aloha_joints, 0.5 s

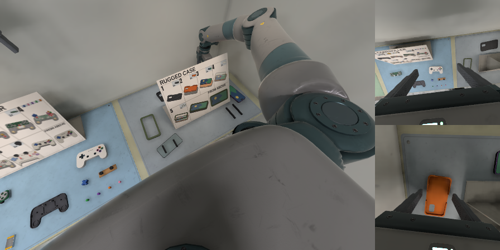R joints 84 43 -120 51 -71 61 -78, 704 -523 39, 0 0 -100, -99 15 0, 98. L joints 101 34 -72 72 91 -115 40, 697 282 469, 0 0 -100, 0 -100 0, 128. Torso joints 793. Base. Head -32 63. Camera 111 -34 696, 38 -24 -89, -52 -85 0
[1.758, 0.590, -1.259, 1.252, 1.593, -2.011, 0.691, 1.00, 1.460, 0.754, -2.086, 0.886, -1.232, 1.067, -1.358, 0.77, 0.793, 0.000, 0.000, 0.000, -0.550, 1.101]

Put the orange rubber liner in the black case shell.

[1.758, 0.590, -1.259, 1.252, 1.593, -2.011, 0.691, 1.00, 1.427, 0.738, -2.077, 0.850, -1.226, 1.053, -1.375, 0.77, 0.793, 0.000, 0.000, 0.001, -0.550, 1.100]
